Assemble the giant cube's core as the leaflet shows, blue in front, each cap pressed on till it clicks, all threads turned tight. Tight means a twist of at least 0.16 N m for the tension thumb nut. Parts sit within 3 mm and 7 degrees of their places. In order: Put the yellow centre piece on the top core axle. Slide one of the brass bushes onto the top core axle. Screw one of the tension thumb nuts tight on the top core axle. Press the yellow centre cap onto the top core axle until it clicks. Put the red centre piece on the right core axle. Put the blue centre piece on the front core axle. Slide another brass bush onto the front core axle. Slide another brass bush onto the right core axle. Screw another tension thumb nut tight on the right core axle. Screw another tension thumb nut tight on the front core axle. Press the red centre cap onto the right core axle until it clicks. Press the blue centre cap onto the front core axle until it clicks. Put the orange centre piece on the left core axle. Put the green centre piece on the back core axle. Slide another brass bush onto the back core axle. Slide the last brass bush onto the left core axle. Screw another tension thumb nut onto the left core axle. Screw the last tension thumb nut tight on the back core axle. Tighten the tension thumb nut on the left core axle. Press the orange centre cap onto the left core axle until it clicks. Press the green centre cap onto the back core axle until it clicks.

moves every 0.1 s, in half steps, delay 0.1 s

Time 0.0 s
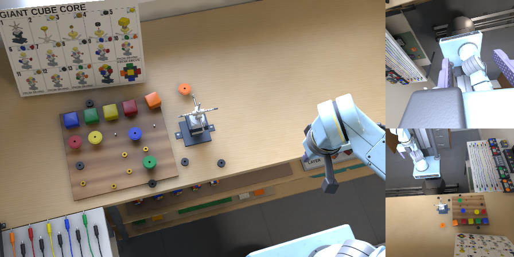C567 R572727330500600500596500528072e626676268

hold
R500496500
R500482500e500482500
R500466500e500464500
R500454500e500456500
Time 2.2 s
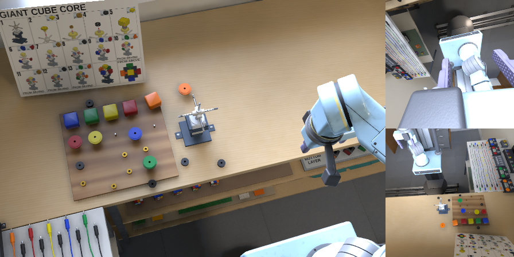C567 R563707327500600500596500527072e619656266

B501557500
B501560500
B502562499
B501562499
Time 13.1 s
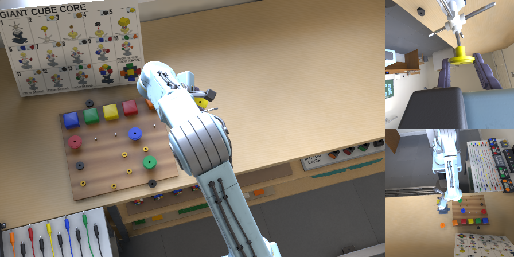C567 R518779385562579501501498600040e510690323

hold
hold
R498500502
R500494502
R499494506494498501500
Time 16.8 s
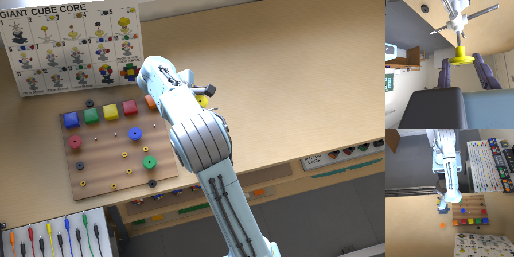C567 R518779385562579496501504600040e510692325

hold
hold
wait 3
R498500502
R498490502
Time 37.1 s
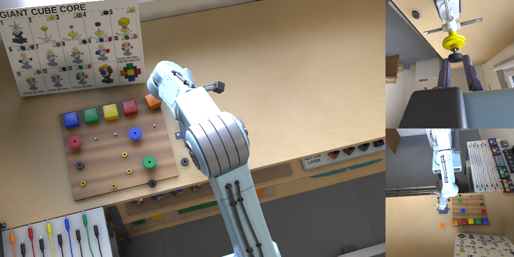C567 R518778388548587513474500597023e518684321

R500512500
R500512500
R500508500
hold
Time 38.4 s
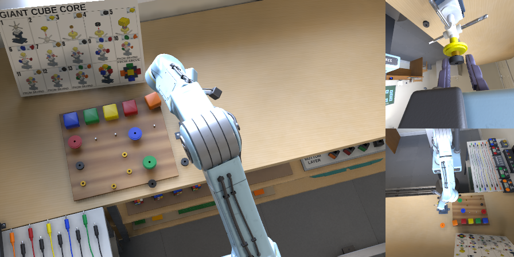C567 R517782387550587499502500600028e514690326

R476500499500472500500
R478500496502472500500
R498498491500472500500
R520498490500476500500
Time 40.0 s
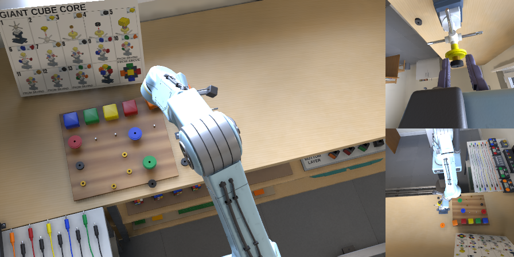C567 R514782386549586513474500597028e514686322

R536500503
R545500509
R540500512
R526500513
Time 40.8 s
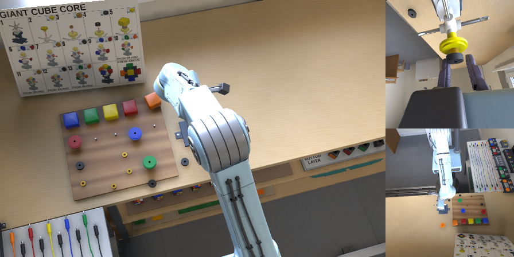C567 R522782389549586512475500597028e518686324

R453500493
R469500492
R496500491
R518500491
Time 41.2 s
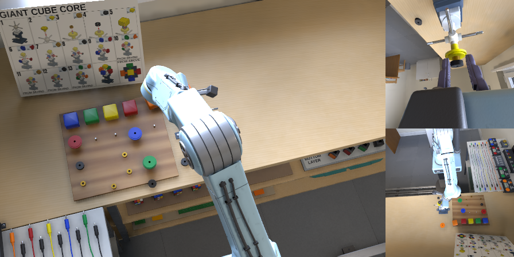C567 R514782386549586513474500597028e514686322

R536500501
R545500509
R540500512
R528500514
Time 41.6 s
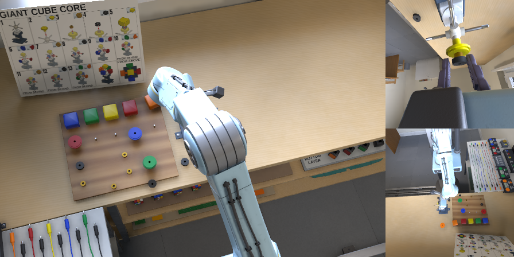C567 R519782387548587513474500597030e517685322

R504500511
R482500507
R464500497
R453500493
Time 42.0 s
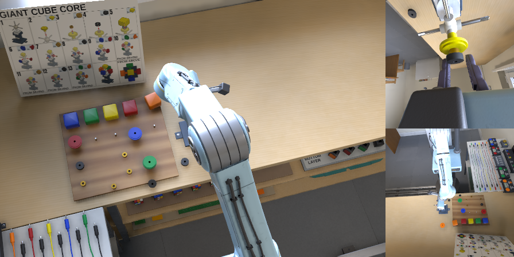C567 R522782389549586512475500597028e518686324

R455500491
R467500491
R483500495
R495500497
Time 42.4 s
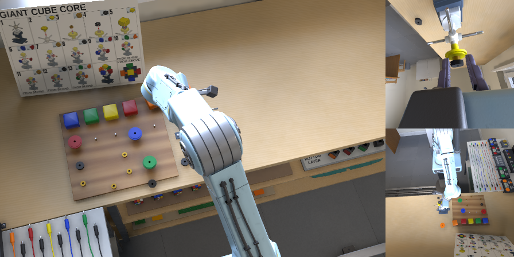C567 R514782386549586513475500597028e514686322

hold
hold
R511500496
R525500495
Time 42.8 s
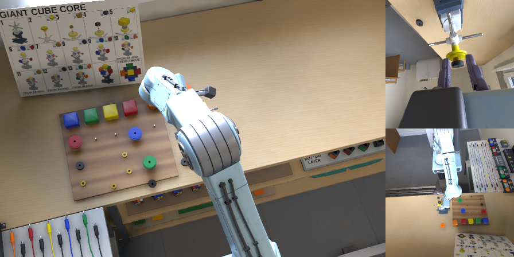C567 R513782386549587513474500597028e514686322

R538500502
R543500509
R540498512
R528498514
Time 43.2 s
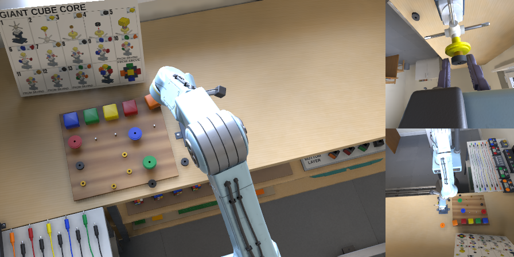C567 R520782387548587513474500597029e517685322

R504500511
R480502506
R464500497
R455500493
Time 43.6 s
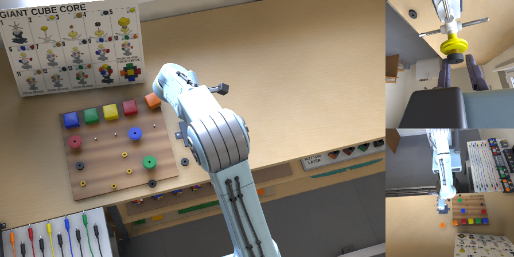C567 R521782388549586512475500597028e518686324

R455500491
R469500490
R493500493
R518500493
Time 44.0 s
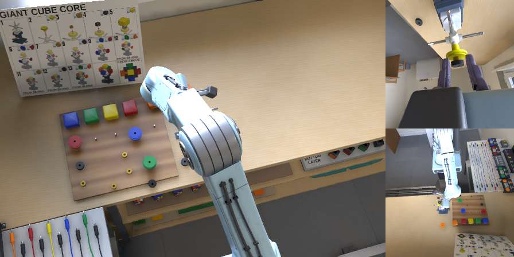C567 R513782386549586513474500597028e515686322

R536498501
R543500509
R540500512
R528500514
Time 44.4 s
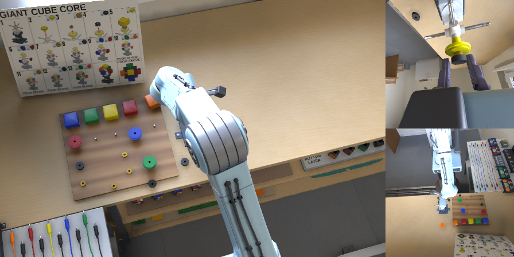C567 R520782387548587513474500597029e517685322

R504500511
R482500507
R464500497
R455500493
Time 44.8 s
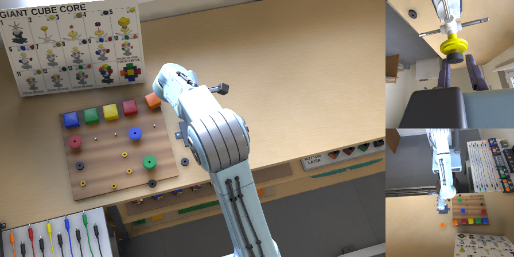C567 R521782388549586512475500597028e518686324

R455500491
R469500490
R493498493
R518500493
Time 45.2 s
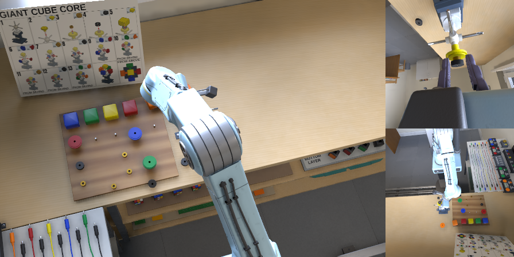C567 R513782386549586513474500597028e515686322

R536500501
R543500509
R540500512
R528500514
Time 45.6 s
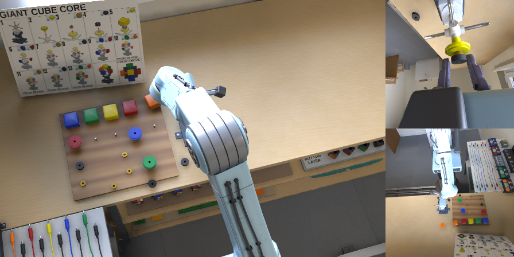C567 R520782387548587513474500597029e517685322

R504500511
R481500504
R464500497
R455500493
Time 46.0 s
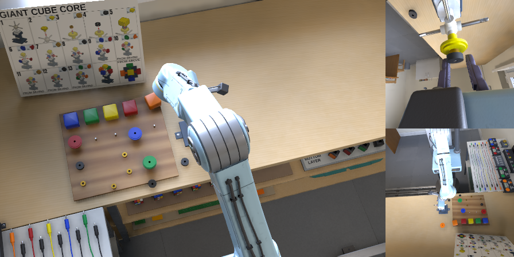C567 R521782388549586512475500597028e518686324

R455500491
R469500490
R492500490
R516500493
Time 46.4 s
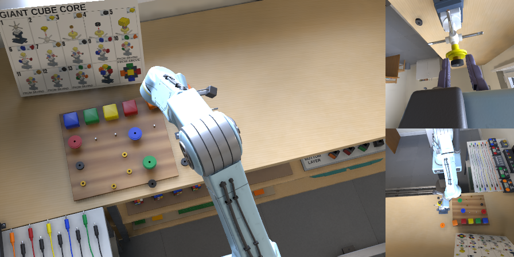C567 R513782386549586513474500597028e515686322

R525500505
R526500513500500500482
R516500513
R505500507500504500500
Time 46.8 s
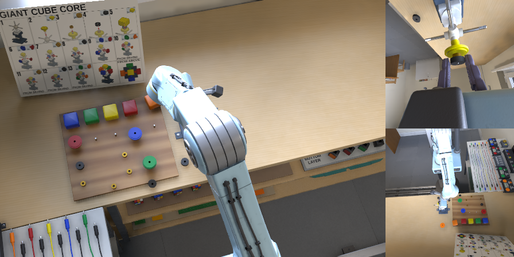C567 R518782387548587513474500597025e517685322

R500500502500518500500
R500500502500532500500
R498500500500536500500
R498500500502536500500
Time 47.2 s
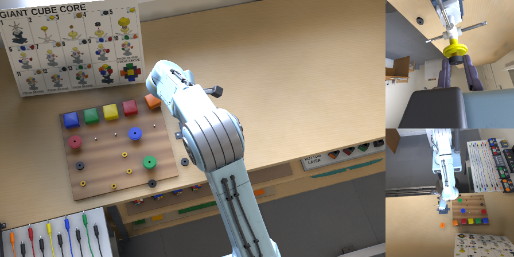C567 R517782387550587505489500599023e516687324

R498500500502526500500
hold
hold
R500500502500518500500
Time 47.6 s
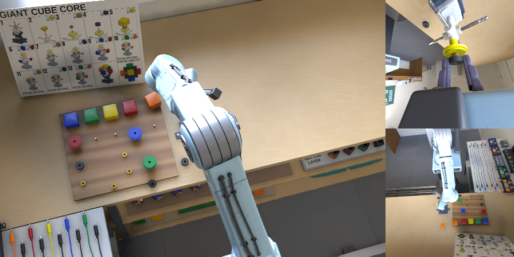C567 R517782387550587498503500600023e515690326

R498500502500534500500
R496500501500540498500
R496500501500538498500
R498500502502526500500
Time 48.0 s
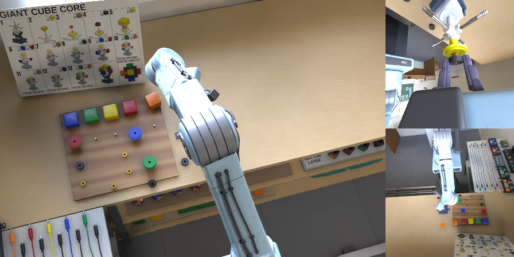C567 R516782387549586487525501597023e514693329

hold
hold
R500500502500504500510
R500500502500502500509
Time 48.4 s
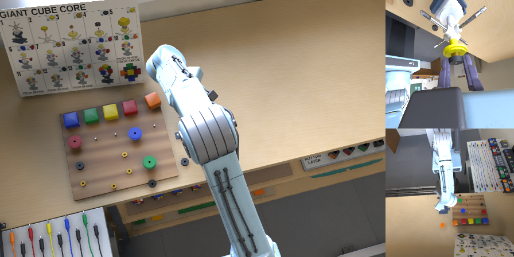C567 R516782387547587484532500595023e514694330

hold
hold
R500498502
R498492500
R494484499
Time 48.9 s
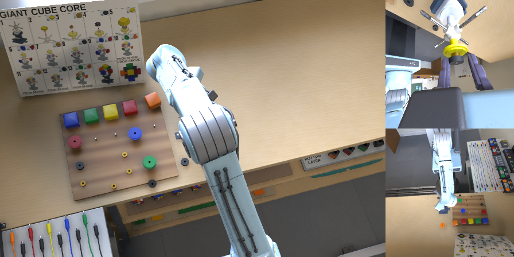C567 R516782387547587483533501595032e514694330

R492476500
R487474502
R471484504501494506500
R449502508501486515517
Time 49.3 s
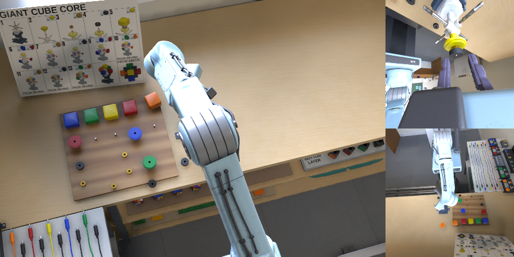C567 R515778387547587484533500595032e514693329

R428526514500480518500
R413546515500478518500
R403558515500478520500
R403562517502478521500
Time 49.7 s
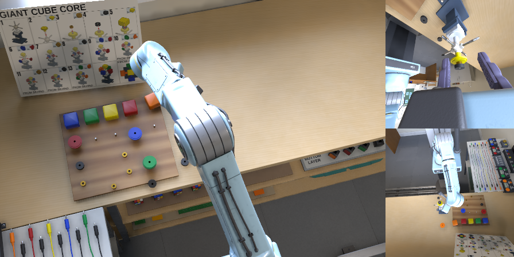C567 R500782389538592490519503598049e511696330

R405566518502478521500
R405568516502478521500
R403568517502478521500
R403570517502478521500
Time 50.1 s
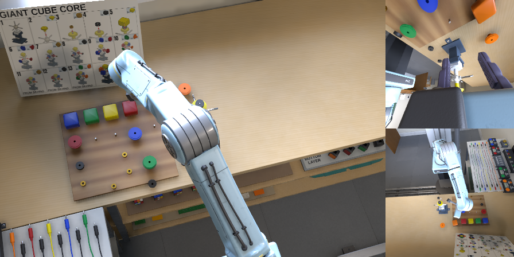C567 R479796393525597495502504600049e506707335

R403572517502478521500
R407570516502478521500
R422562513500480520500
R438554512500482518500
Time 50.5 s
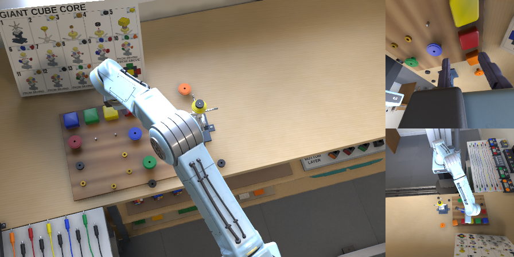C567 R458811396511599499485503599049e499724340

R460540508502488513500
R476528505502492509500
R489512502
R498504502500498502500
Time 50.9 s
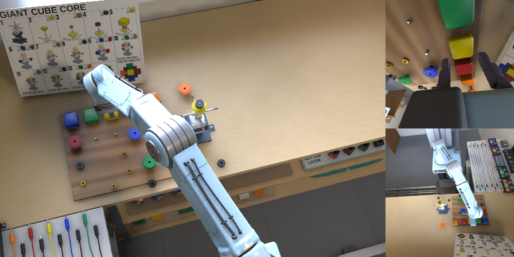C567 R449819398501600500476500597049e497734342

hold
hold
hold
R498512500
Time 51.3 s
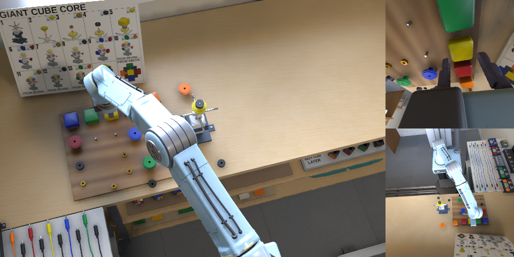C567 R448820398500600500475500597049e497735342

R498524500500502500500
R498530500
R500530500
R500526500
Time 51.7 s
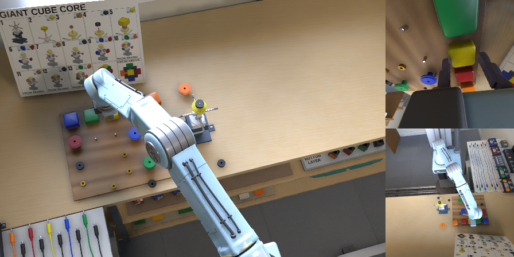C567 R448825398500600500476500597049e497738343

R498520502500500500481
hold
R500504502
hold
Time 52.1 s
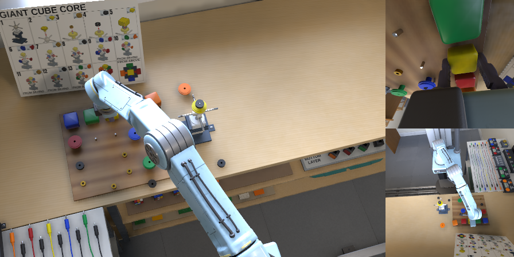C567 R448828398500600500476500597045e496741343

hold
R500486502
R502470500500502500500
R507452495502514500500
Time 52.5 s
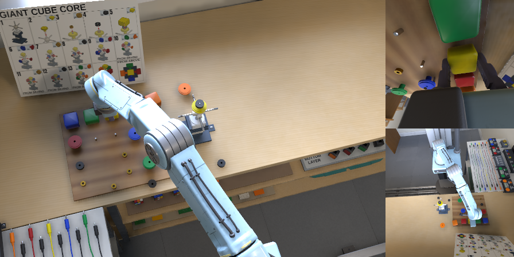C567 R448826398500600500476500597044e496741343

R518440491500528500500
R543426490500544500500
R569418491500554500500
R587414491500558498500
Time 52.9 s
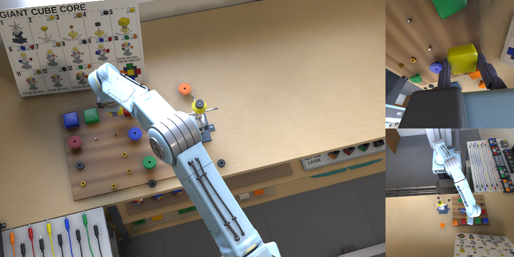C567 R454813397500600500501500600044e499727341

R593420492500560498500
R595424495500562498500
R599422495500562500500
R600424498500564500500e542426466
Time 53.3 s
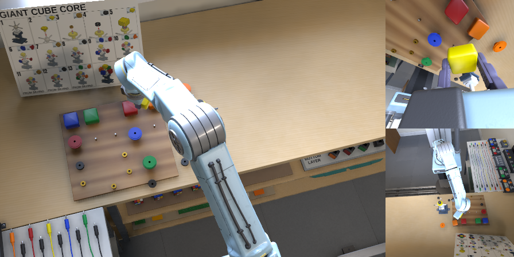C567 R474795395501600501544499590044e510705336

R602426498500566500500
R600430498500566500500
R602434498500566500500
R587454495500560500500
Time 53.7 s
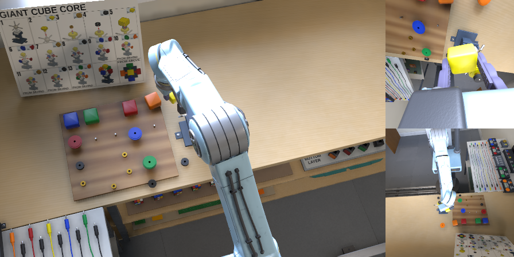C567 R499778395500600501585499553044e521687327

R569474491500552502500
R547492491498536500500
R526500493498522500500
R507504495500510500500
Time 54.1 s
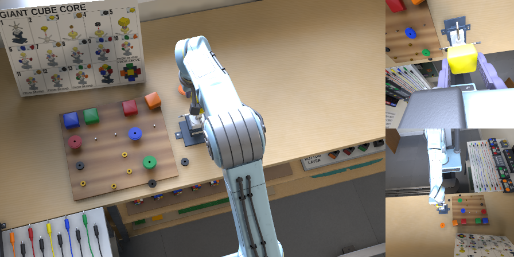C567 R510775393500600500596500527044e525683324

R502500498
hold
hold
hold
R502502488
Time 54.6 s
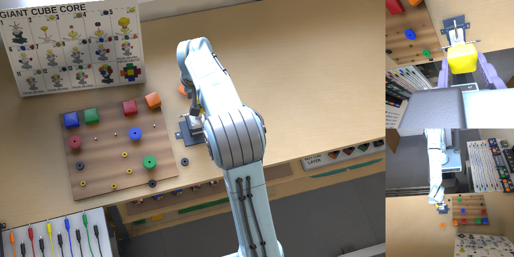C567 R510775393500600500597500525044e525683324

R507508477
R506520479
R502532488
R501530496
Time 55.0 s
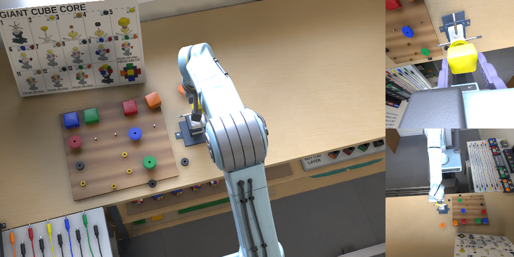C567 R511777389500600500597500525044e526682323

R500520498
R500516500
R500518500
R502520498
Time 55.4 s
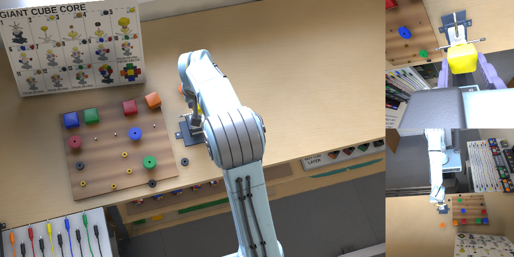C567 R511782389500600500597500525044e525683324

R500526498
R502526498
hold
hold
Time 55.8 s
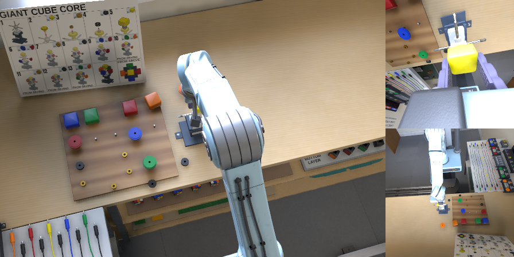C567 R511783389501600501597499526044e524684324

R500508500
R500496500
R500492500
hold
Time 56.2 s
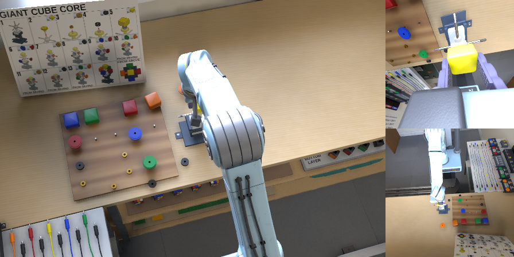C567 R511783389500600500597500526044e525684324

hold
R500496500
R500500500500500500510
R500500500500500500505
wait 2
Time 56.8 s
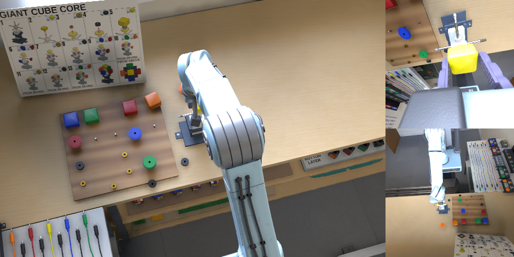C567 R511783389500600500597500526049e525683324

R500500500
R498492500
R495484497
R496472497
R496466499498502502500
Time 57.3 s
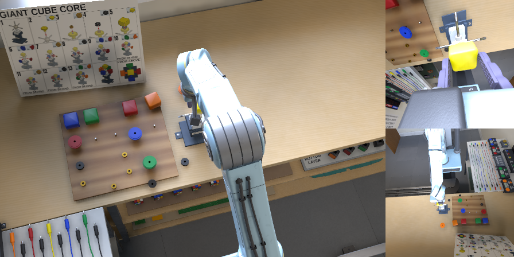C567 R510780389500600500597500526049e525683324

R481460502493512503500
R459462502489522504500
R425476499484532507500
R400500498480538508500
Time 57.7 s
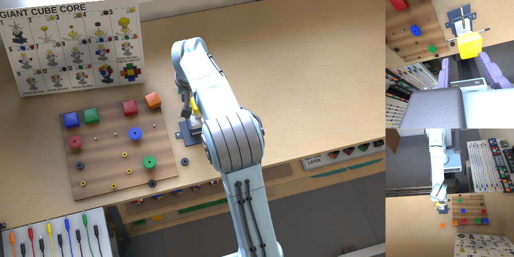C567 R504772389497600495599503514049e524682322

R391526496478540510500
R389544494480538510500
R391554493482538509500
R396558491482536509500
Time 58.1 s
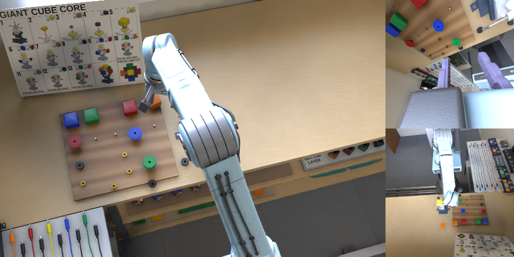C567 R478779387486597480597510480049e512695329

R396562491482536509500
R395564493482536509500
R395564493482536509500
R395564493482536511500
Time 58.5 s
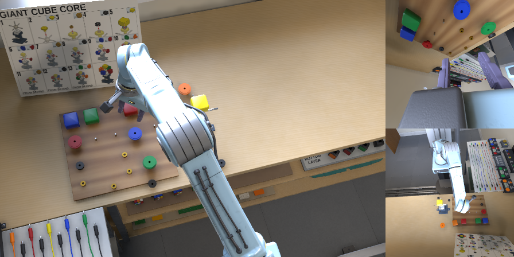C567 R458791386476593473589510456049e504706333

R398564492484536511500
R398564492484536509500
R396566491482538509500
R400566492482538509500
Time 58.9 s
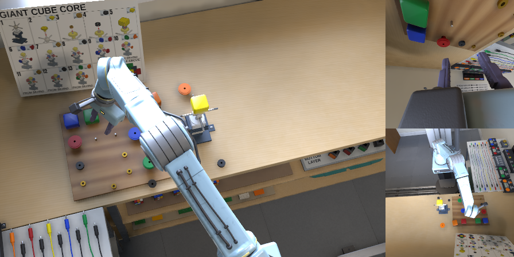C567 R435804383462587468574508433049e495723336

R416560493484536509500
R432552494486532509500
R455540499488526508500
R477524502493516505500
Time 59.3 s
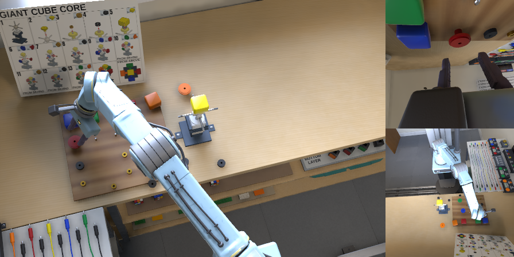C567 R418817382450580468554501416049e488741337

R491510502497508504500
hold
R500502500
hold
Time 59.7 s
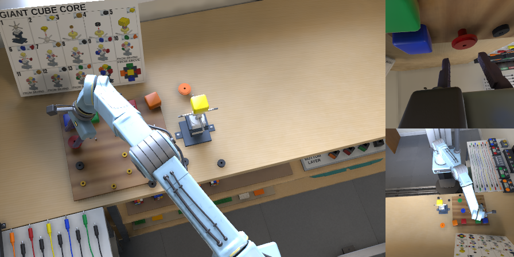C567 R416819382446579469549500413049e488745337

R500500500
hold
R500502500
R503510496
R504520493
R504526493
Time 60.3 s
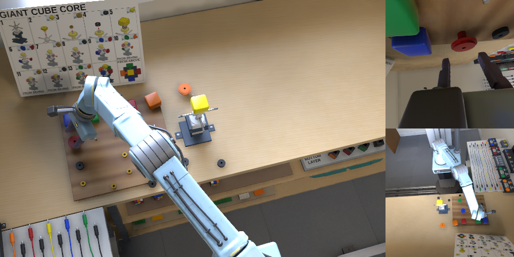C567 R416820381446579469550500413049e488745337

R501530496
R500526498
R500518498500500500480
R502508498
